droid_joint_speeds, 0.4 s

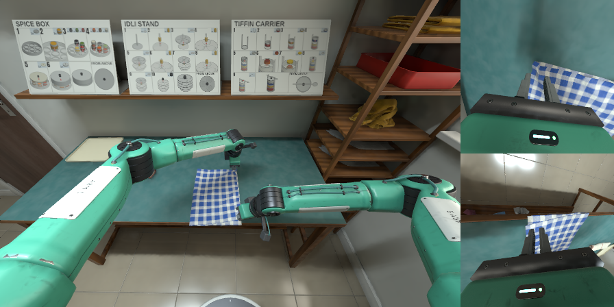R joints 68 39 -101 121 50 -55 74, 456 -46 840, 20 40 -90, -34 89 31, 10. L joints 78 6 -97 62 70 -69 154, 728 -18 855, 24 0 -97, -97 -6 -24, 28. Torso joints 672. Base. Head 0 42. Camera 140 -1 1469, 74 0 -67, 0 -100 0

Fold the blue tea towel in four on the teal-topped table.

[0.19, -0.14, -0.16, -0.07, 0.09, -0.10, -0.54, 0.91, 0.06, 0.11, -0.04, 0.25, -0.06, -0.02, -0.17, 0.71, 0.001, 0.000, 0.000, 0.000, 0.00, 0.00]
